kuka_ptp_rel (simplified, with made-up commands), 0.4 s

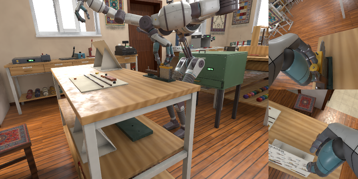R joints 132 35 -68 41 -93 110 -169, 853 -383 1299, -51 19 -84, 86 11 -50, 30, tips 21 33 153, 30 83 154, 6 83 154. L joints 122 71 -104 111 75 -114 162, 578 515 928, 2 1 -100, 55 -84 0, 21, tips 22 -38 153, 33 -79 154, 9 -79 154. Torso joints 428. Camera 1109 1272 1034, -39 -88 -29, -91 42 -4

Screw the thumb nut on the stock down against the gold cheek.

R: PTP_REL {A1 -0.30, A2 0.17, A3 0.01, A4 0.44, A5 0.08, A6 -0.10, A7 0.24}
R: GRIP(29.4)
L: PTP_REL {A1 0.95, A2 5.78, A3 -1.76, A4 8.87, A5 -15.48, A6 8.82, A7 -25.29}
L: GRIP(2.6)
L: SET_thumb({thumb_x 0.0, thumb_y -6.0, thumb_z -1.3})
L: SET_index({index_x -0.1, index_y 3.3, index_z -0.8})
L: SET_middle({middle_x 0.0, middle_y 2.5, middle_z -0.6})
SET_torso({t1 1.9})
